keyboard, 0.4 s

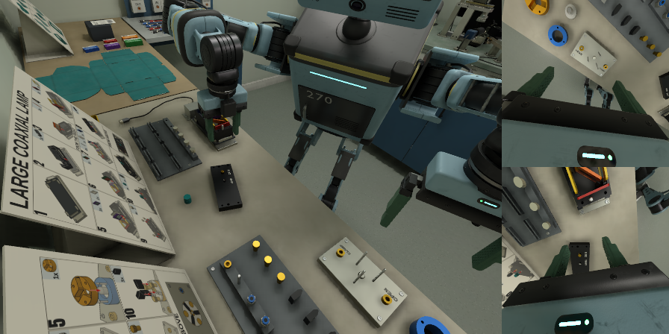R -51 400 532, 0 100 1, 88 0 47, 61. L 274 300 176, 0 100 0, -85 0 52, 110. Base. Camera 1349, 4 70 71, 100 -6 0

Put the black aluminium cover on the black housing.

R> d9 f23 s90 e11 z15
